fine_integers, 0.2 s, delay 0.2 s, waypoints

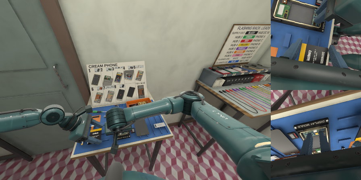R 388 17 30, 34 1 -94, -3 100 0, 18. L 381 115 54, 1 -58 -82, -100 -3 0, 71. Base. Camera 116 -16 481, 80 -14 -58, -18 -98 0
38802,1666,2989,-362,27970,49,1838,38053,11468,5373,18950,-18458,6005,7128,0,0,0

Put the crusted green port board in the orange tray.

38802,1666,2389,-369,27882,34,1838,37995,11481,5407,18991,-18353,6175,6862,31,-16,2
